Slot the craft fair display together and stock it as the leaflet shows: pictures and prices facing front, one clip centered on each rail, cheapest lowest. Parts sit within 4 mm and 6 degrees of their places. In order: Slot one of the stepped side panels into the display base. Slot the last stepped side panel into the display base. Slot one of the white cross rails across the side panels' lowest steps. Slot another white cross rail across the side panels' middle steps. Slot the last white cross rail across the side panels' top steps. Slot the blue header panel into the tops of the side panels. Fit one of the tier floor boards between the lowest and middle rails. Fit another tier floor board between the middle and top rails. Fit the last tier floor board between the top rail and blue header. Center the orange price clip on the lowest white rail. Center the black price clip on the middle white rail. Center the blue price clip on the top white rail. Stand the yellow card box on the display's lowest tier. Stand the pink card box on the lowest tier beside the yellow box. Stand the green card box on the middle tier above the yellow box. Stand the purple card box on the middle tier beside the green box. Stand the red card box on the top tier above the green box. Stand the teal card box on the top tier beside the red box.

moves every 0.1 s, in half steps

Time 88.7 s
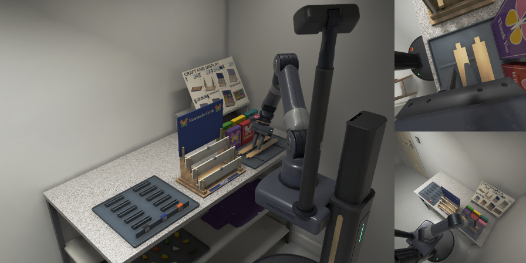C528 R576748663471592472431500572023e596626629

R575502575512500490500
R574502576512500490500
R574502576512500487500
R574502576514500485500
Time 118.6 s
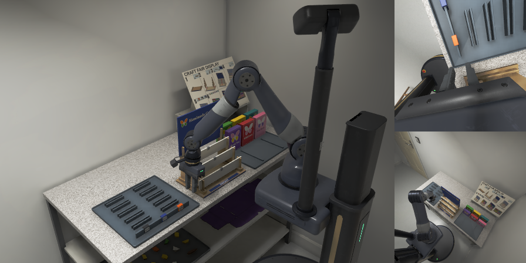C528 R487741561494600494431500572028e542615562

R445530447508500494500
R462526462507500495500
R478524477505500494500
R490518491504500496500
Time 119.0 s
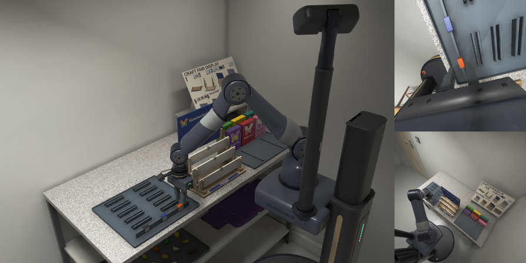C528 R478747552499600499431500572028e533624555

R496510496
hold
R503500500
hold
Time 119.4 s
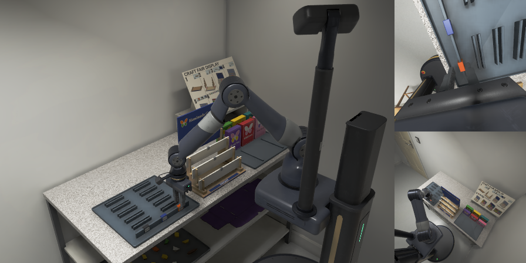C528 R477749551500600500431500572028e532625554

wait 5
R501498501
hold
hold
hold
R502512504
R502526507
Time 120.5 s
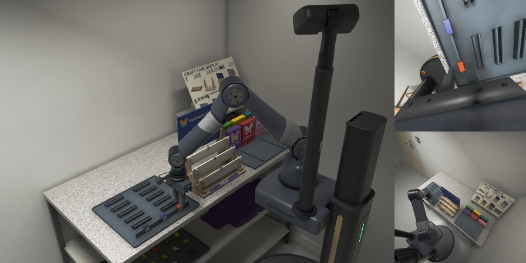C528 R477749552499600500431499572028e532626555

R502532504
R501526501
R501516501
hold
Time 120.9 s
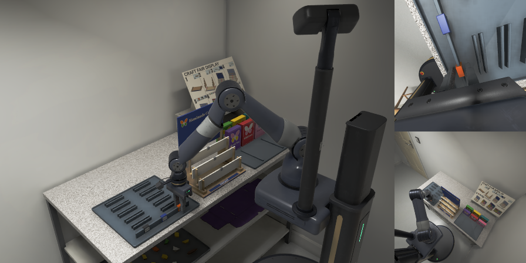C528 R477755552500600500431500572028e529630555

hold
R503498500500500500472
hold
hold
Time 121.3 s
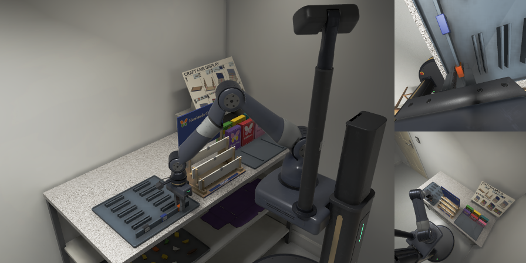C528 R477756552500600500431500572015e529630555

hold
hold
hold
R501496501
R501480501
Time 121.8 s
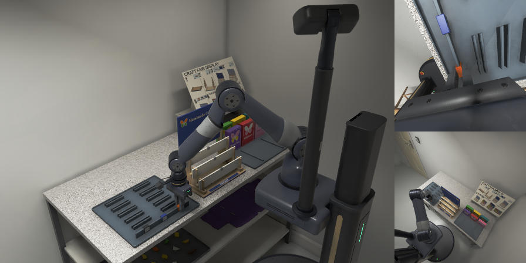C528 R477755553500600500431500572012e529629555

R503462500
R506454503503500503500
R510456509504500504500
R522462523504500504500
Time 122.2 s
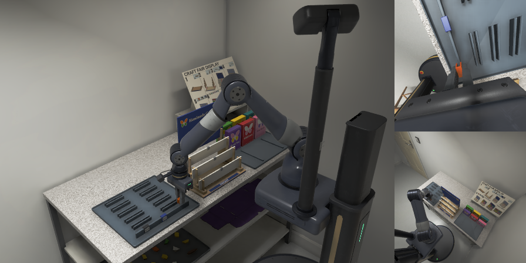C528 R479746554497600502431497572012e534623555

R537466537504500504500
R552466547506500505500
R562464557506500505500
R571466565504500504500
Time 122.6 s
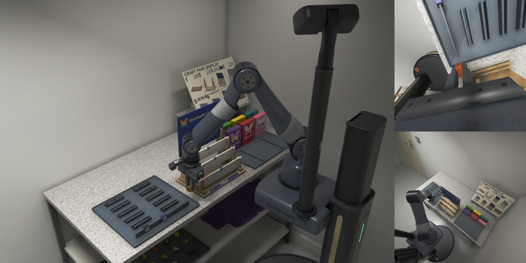C528 R490738565493600506431491572012e544614559

R572470569506500503500
R572474572507500504500
R572480575507500504500
R573486578506500505500
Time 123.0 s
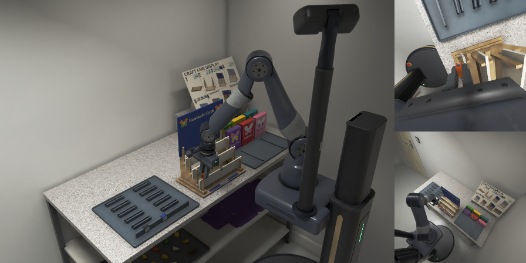C528 R506734581490599510431486571012e556605566

R571492579506500505500
R568498576507502504500
R562502571507500504500
R552504559504500504500
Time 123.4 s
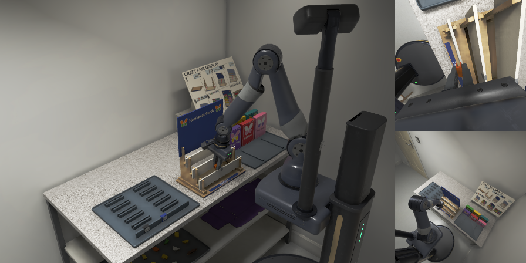C528 R520733597486598514432481571012e565602573

R539508544504500504500
R525512531506500503500
R516516521506500503500
R508512512
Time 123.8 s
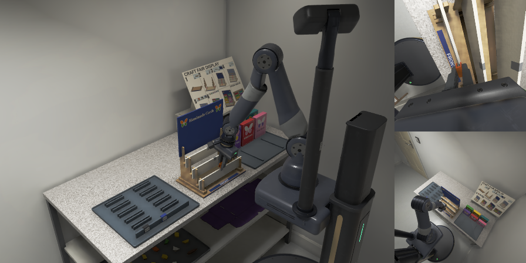C528 R525736603484597517433477570012e566602577

R506506505501500501500
hold
hold
hold
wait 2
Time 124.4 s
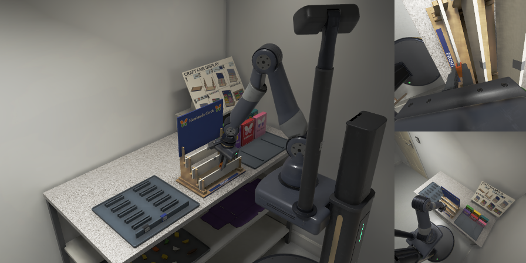C528 R525737603484597518433476570012e565602578

R501504501501502501500
R500508503
R500508503
R499504501
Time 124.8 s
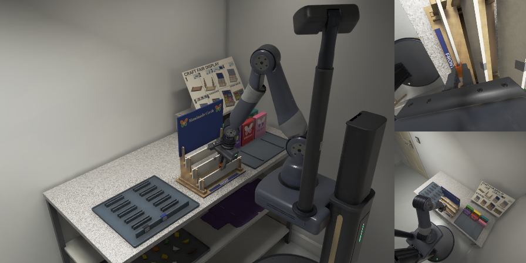C528 R525738604483597518433475570012e564603578

R499502501
R500500503499500499500
R502502504496500496500
R501504501491500492500
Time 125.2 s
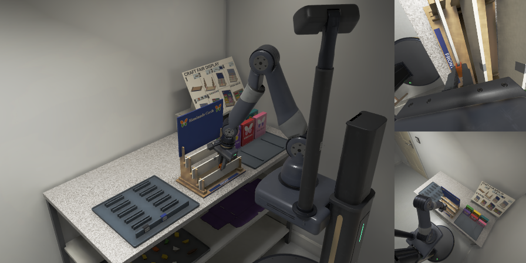C528 R525739604486598516433479571012e563604579

R501506501482500484500
R499506501478500480500
R500514500480500484500
R501520499485500489500
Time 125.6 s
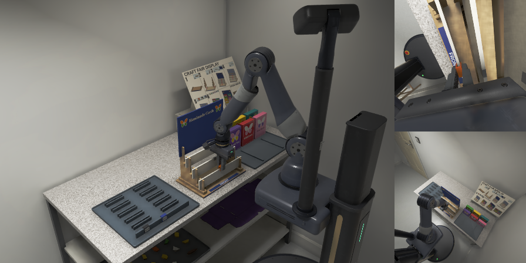C528 R525741604497600503431496573012e559607583

R501516499494500495500
R501508501
R501502501
hold
hold
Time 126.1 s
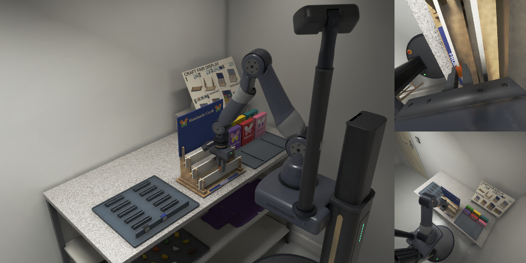C528 R525743604500600500431500573012e557609585

R501500499500500500512
hold
hold
R501498501
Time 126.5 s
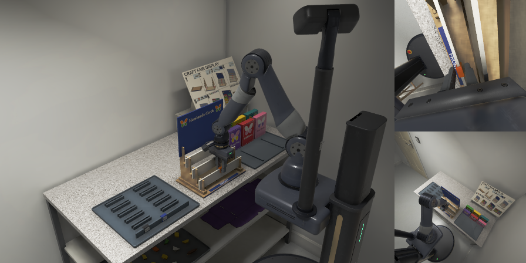C528 R525744604500600500431500573024e557609585

R501488501
R501470501
R501458499
R498458493
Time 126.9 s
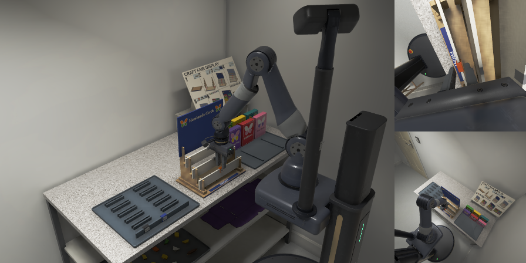C528 R524737604500600501431500573024e561606583

R491468483500500500504
R482482475
R474490466
R468494455
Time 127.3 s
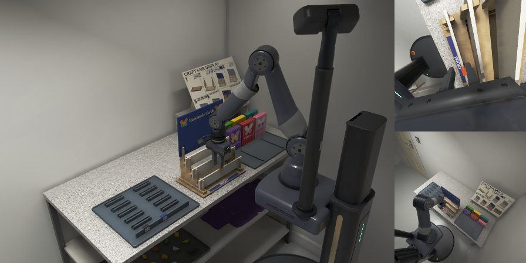C528 R520733599500600501431499573028e562604578

R458498442
R445500430
R436504422
R430506419
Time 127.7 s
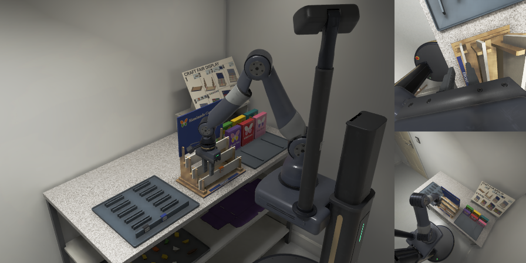C528 R507734582500600501431499573028e556606571

R429508421
R429510424
R428512425
R429512427
